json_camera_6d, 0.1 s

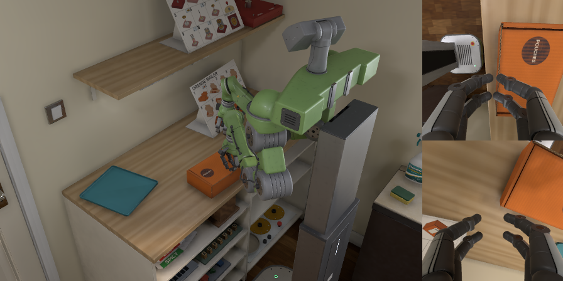R 63 -57 2109, -9 75 66, -37 59 -72, 39, tips 19 -27 147, 18 28 147, -18 27 147, -18 -27 147. L 95 116 1944, 0 81 58, -72 -41 57, 5, tips 18 14 145, 18 -7 144, -18 -9 144, -18 9 145. Base. Camera 1357, 0 -81 -58
{"right": {"position": [0.063, -0.057, 2.109], "rotation": [0.926, 0.303, -0.225, -0.367, 0.587, -0.721], "gripper": 0.039, "thumb": [0.019, -0.027, 0.147], "index": [0.018, 0.028, 0.147], "middle": [-0.018, 0.027, 0.147], "ring": [-0.018, -0.027, 0.147]}, "left": {"position": [0.095, 0.116, 1.944], "rotation": [-0.696, 0.419, -0.583, -0.718, -0.405, 0.566], "gripper": 0.005, "thumb": [0.018, 0.014, 0.145], "index": [0.018, -0.007, 0.144], "middle": [-0.018, -0.009, 0.144], "ring": [-0.018, 0.009, 0.145]}, "base": [0.000, 0.000, 0.000]}

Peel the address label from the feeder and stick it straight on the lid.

{"right": {"position": [0.061, -0.056, 2.107], "rotation": [0.926, 0.302, -0.225, -0.367, 0.590, -0.719], "gripper": 0.039, "thumb": [0.019, -0.027, 0.147], "index": [0.018, 0.028, 0.147], "middle": [-0.018, 0.027, 0.147], "ring": [-0.018, -0.028, 0.147]}, "left": {"position": [0.093, 0.118, 1.942], "rotation": [-0.696, 0.422, -0.581, -0.718, -0.405, 0.566], "gripper": 0.015, "thumb": [0.018, 0.016, 0.146], "index": [0.018, -0.016, 0.147], "middle": [-0.018, -0.016, 0.146], "ring": [-0.018, 0.016, 0.146]}, "base": [0.002, -0.014, -0.022]}
